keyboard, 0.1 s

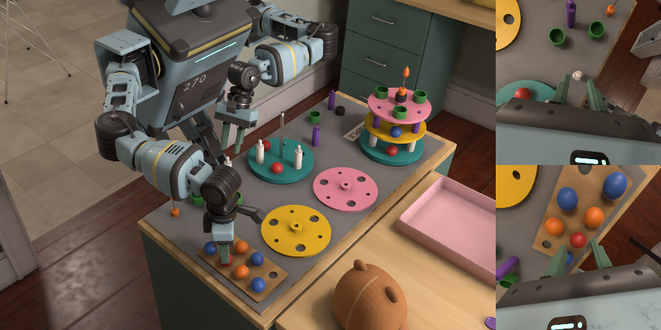R -66 953 809, 0 100 0, 2 0 -100, 45. L -61 907 1149, -20 90 -38, -88 0 47, 32. Base. Camera 1022, -1 65 76, 100 1 0

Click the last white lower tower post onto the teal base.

L> f1
